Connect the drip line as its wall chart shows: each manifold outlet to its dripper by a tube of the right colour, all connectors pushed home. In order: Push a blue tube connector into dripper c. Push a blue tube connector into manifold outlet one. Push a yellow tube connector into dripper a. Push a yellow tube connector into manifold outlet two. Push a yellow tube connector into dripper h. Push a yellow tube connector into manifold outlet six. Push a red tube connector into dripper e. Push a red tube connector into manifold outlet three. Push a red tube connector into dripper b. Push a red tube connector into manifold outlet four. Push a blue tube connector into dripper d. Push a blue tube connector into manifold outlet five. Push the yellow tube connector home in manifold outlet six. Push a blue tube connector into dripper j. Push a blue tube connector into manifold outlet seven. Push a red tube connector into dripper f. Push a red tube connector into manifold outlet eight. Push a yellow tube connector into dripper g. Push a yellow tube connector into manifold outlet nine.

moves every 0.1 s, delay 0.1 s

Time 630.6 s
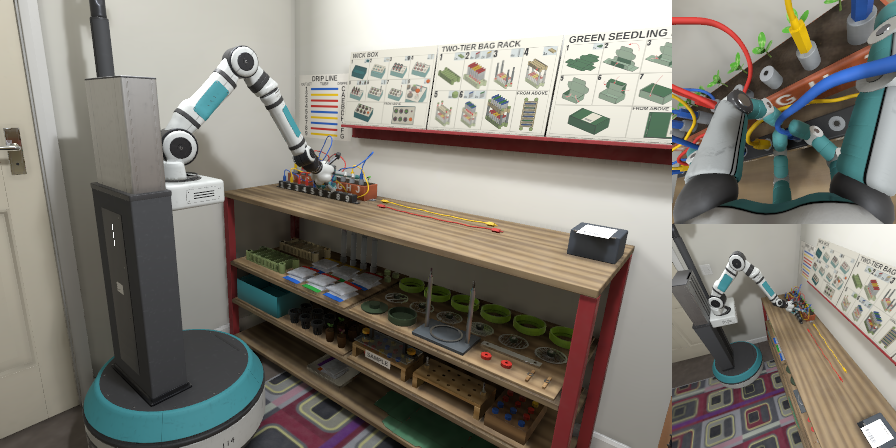C516 R499582709547554570470584455011t500486633i612464629m511508631r489507631l387463629e420468628

Rm497521508r504524509l499500499
Rm496521508r504525509
hold
Rm495522507r505525509l498499498
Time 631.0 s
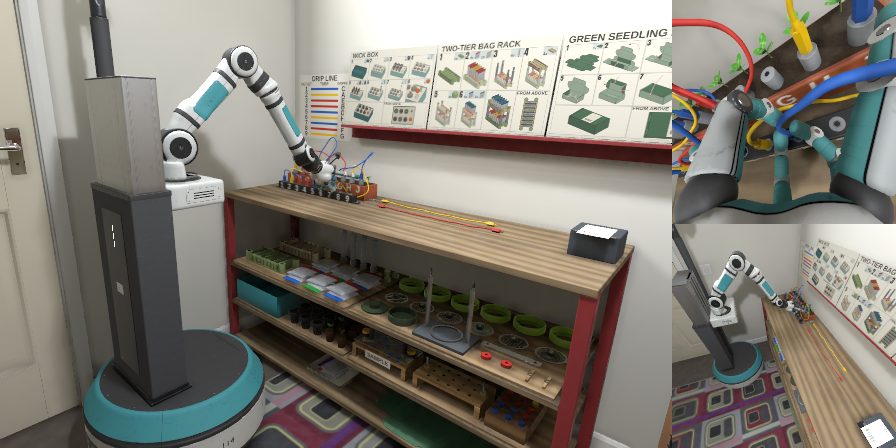C516 R499581709547554570471584455012t500486633i612464629m511509632r489508632l388464630e420468628

Rm494522507r506526509
Rm494522507
Rm493522507r507527509l500500499
hold
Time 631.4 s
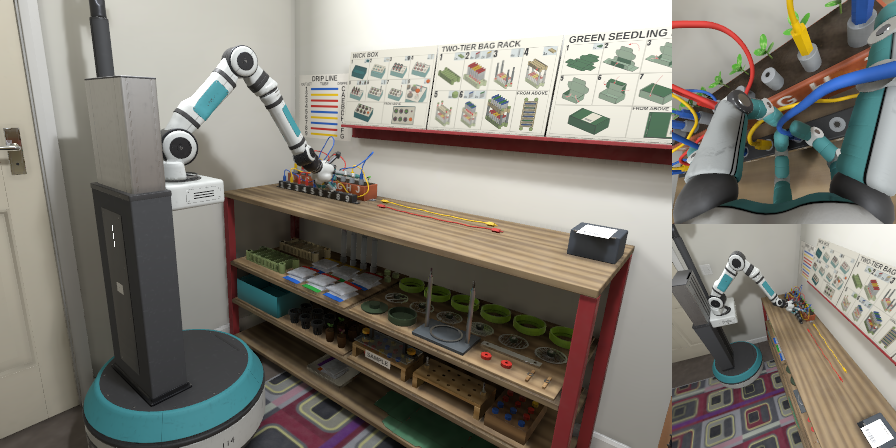C516 R499581709547554570471584455012t500486633i612464629m510510633r489509632l387463629e420468628

Rm493522506r508527508
Rm492522506r508528508l498499498
Rr509528508l497499497
hold
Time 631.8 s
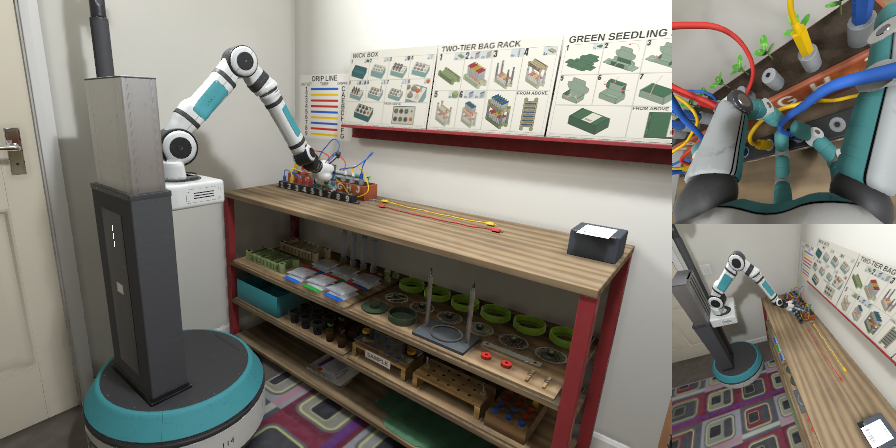C516 R499581709547554570471584455013t500486633i612464629m510511633r489510632l390464632e420468628

Rm491522505r510528507l496499496
Rr511529507
Rm490522505
hold
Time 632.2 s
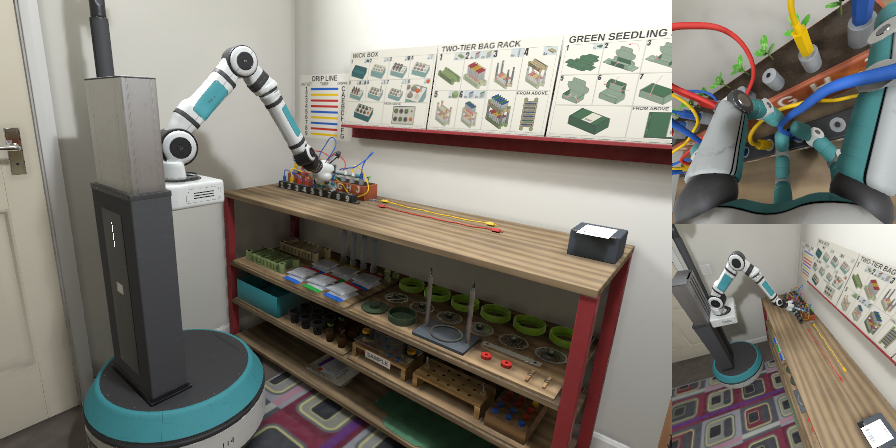C516 R499581709547554570471584455014t500486633i612464629m510511633r490511633l389464631e420467628

Rm489522505r512529507
hold
Rm488522504r513529506
Rt500497500m490524504r511532506
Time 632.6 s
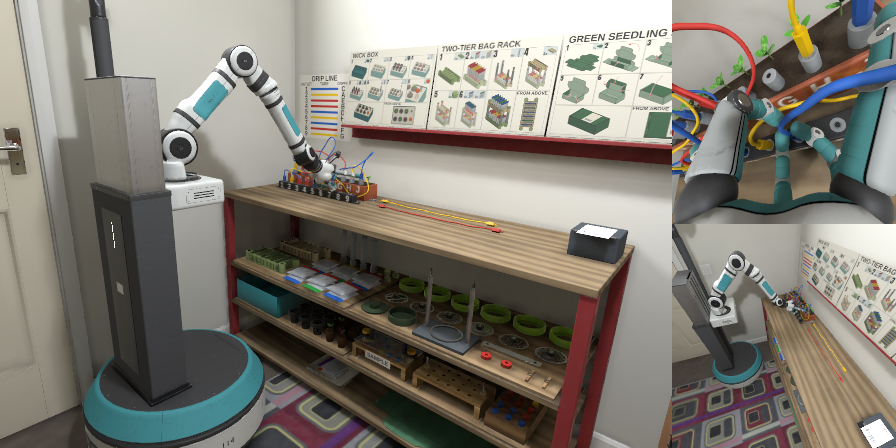C516 R499581709547554570471584455014t500486633i612464629m510512633r489511633l389464631e420467628

R499514497t500493500m492527503r509535505
R499511497t500491500m495531502r506539503
R499509496t500490500m498533500r503541501
R498509494t500491500m500532500r501540501
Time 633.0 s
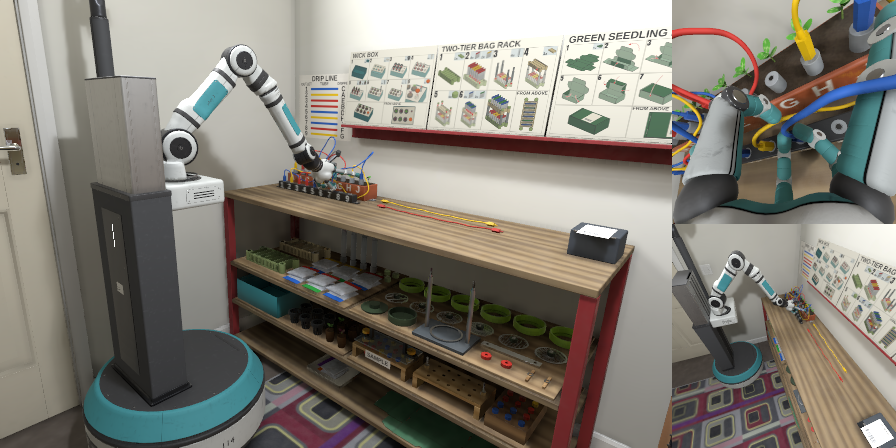C516 R499579710547553570471585455028t500478633i612464629m511520633r489519633l389464631e419467628

R498508494m500528500r503534499
R499504495m499519499r504519497
R500503498m502507500r500512500
R500501499m503501501r499504501
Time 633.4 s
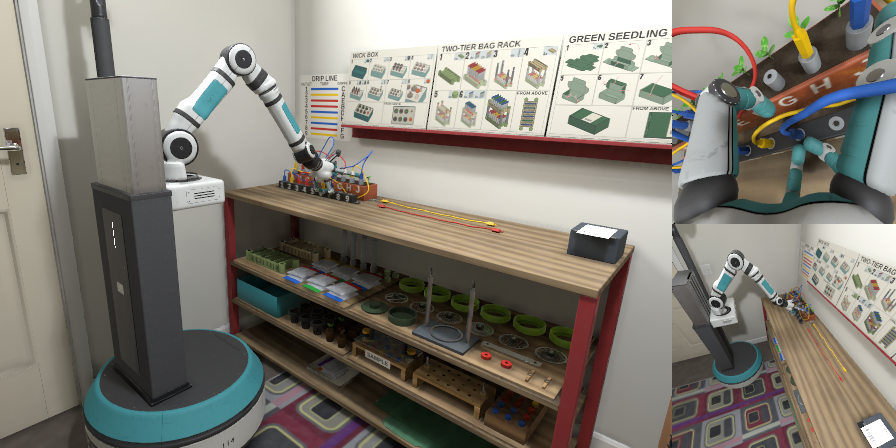C516 R498580708547555569469583454066t500471633i612463629m510544632r490548633l389464631e418466627

R499499497m503497502r500499502
R498497494m502494501r500495501
R495495490m503487501r499487501
R491494485m503484500r496481499
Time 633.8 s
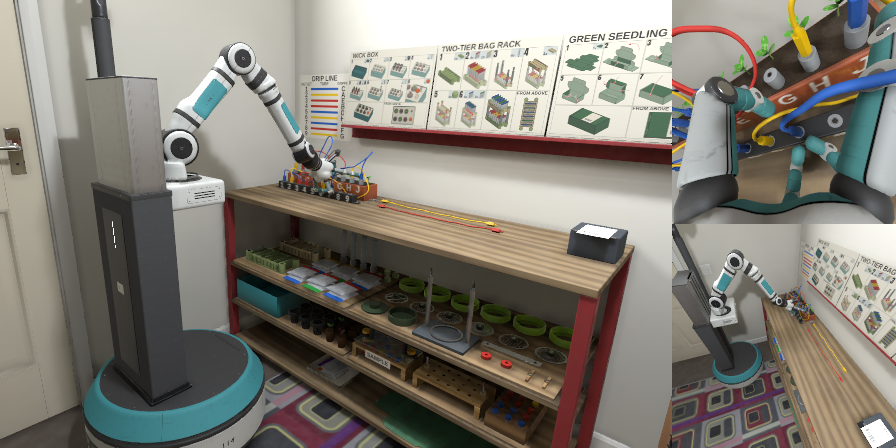C516 R497579707547555569470584454063t500471633i612463629m513540633r490545634l389464631e417464626

R487492480m503486499r496483498
R481490474r497489498
R476487469r497493499
R473486466
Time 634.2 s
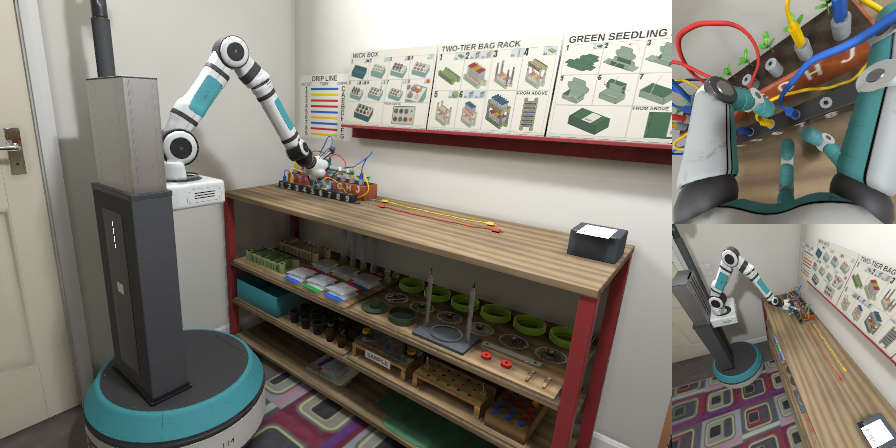C516 R490574698547554570470584455044t500471633i612463629m517525633r485527633l388464631e409458619

R472485466499499499500m500499500
R474485468497497497500
R480487471494493492500
R488488476490488487500
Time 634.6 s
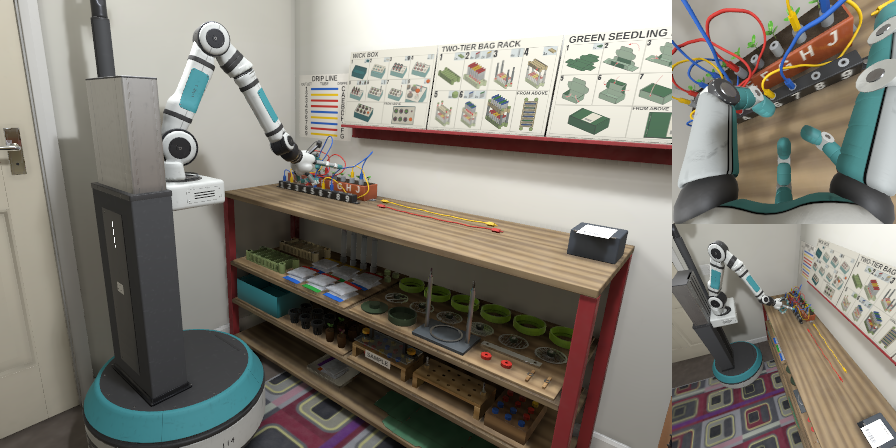C516 R478568684547555569475583451042t500471633i612463629m517524633r483524633l388464630e396451609

R495489480485484483500
R500490481482482480500t500501500m500499500r501499500
R503491480482481479500
R505491479482481478500t500501500
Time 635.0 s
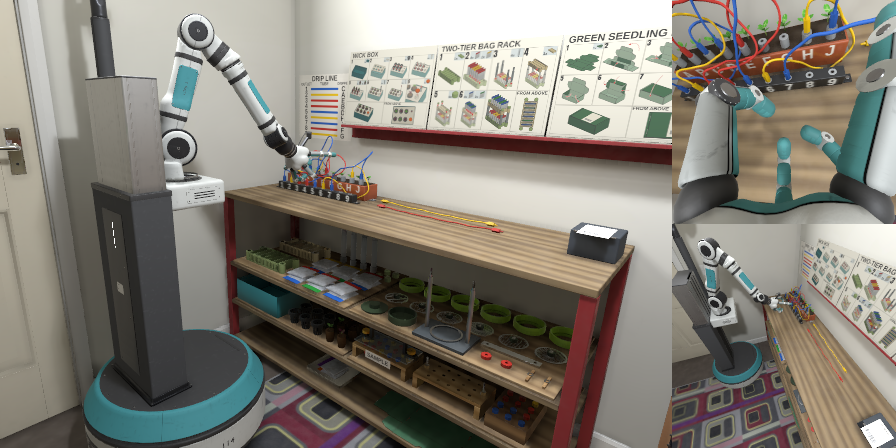C516 R475563676545559567511571431041t500471633i612463629m517523633r483523633l388464630e389448604

R508492478481481478500
R509493478481481479500
R511493478481481479500
R513495478481481480500
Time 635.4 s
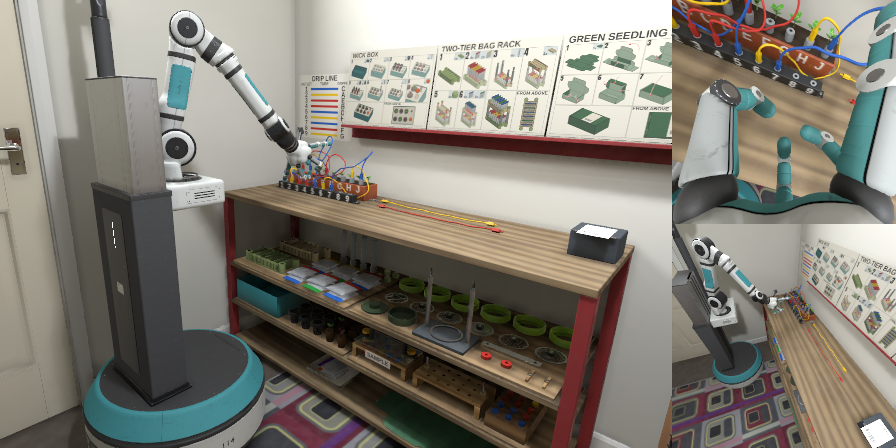C516 R478560667546563563551539423040t500472633i612463629m517523633r484523632l388464630e384447600

R514496479481481480500
R515497479481480481500
R518499480481479482500
R520501482482478483500
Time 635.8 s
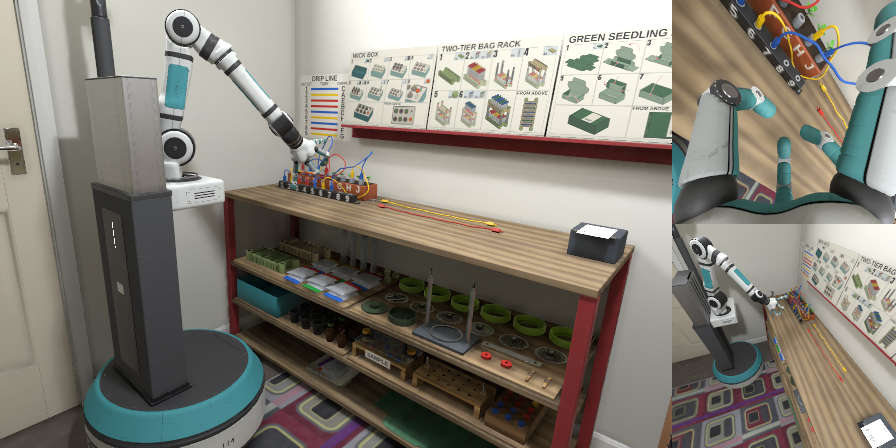C516 R484558657547567557578499438040t500472633i612463629m517523633r484523632l388464630e385447599

R521503485482477484500
R522505486482476484500
R523506488483474485500
R524507490484473487500
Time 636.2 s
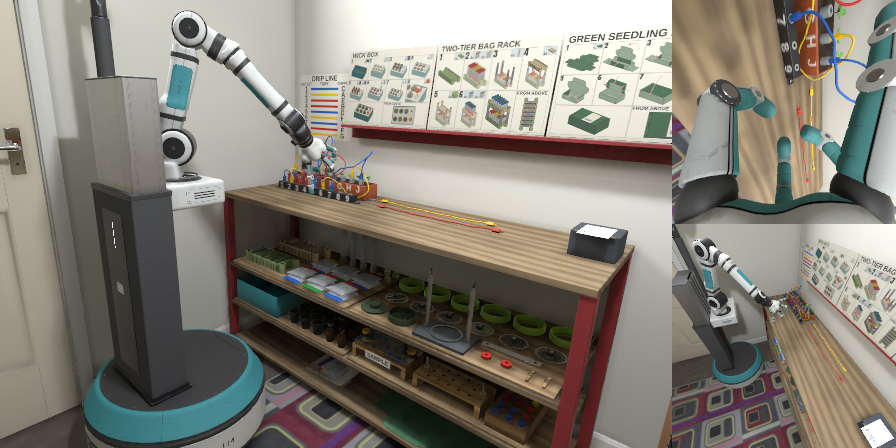C516 R493559651543572554590465475040t500472633i612463629m517523633r484523632l388464630e393449600

R524508493485473488500
R524509494486472488500
R524510496487471488500
R524511497487471489500
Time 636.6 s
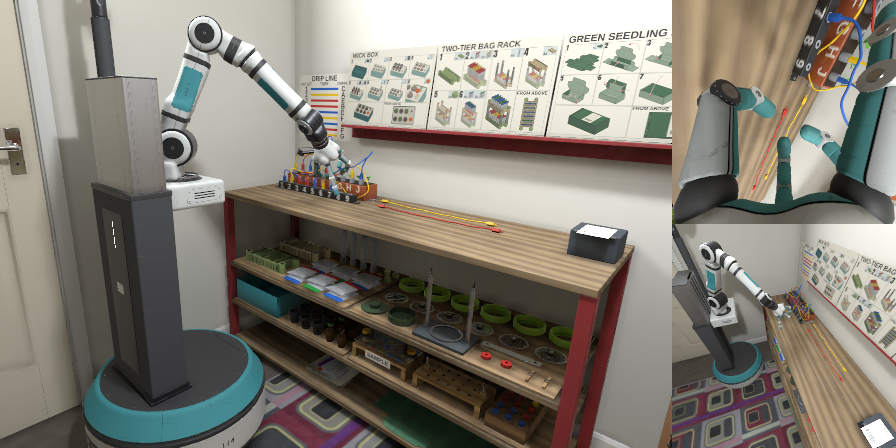C516 R503562648534578553582448523040t500472633i612463629m517523633r484523632l388464630e406453601

R524512498488471490500
R524512498489470491500
R523512499489469492500
R522512500489469492500
